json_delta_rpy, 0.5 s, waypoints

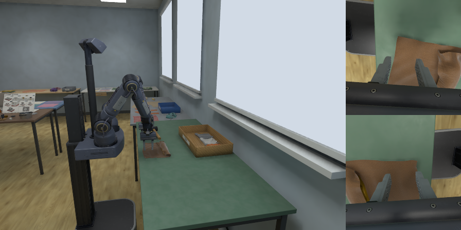R 356 -165 73, 0 -1 -100, -100 -1 0, 45. L 354 79 72, 0 0 -100, 100 1 0, 45. Base. Camera 260 -1587 688, 19 95 -25, 98 -19 0

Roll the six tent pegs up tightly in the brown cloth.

{"right": {"position": {"x": -21.2, "y": 5.8, "z": -41.5}, "rotation": {"roll": 0.5, "pitch": 0.0, "yaw": 0.0}, "grip": 0.38}, "left": {"position": {"x": -8.8, "y": 8.1, "z": -41.7}, "rotation": {"roll": 0.5, "pitch": 0.0, "yaw": -0.5}, "grip": 0.38}}
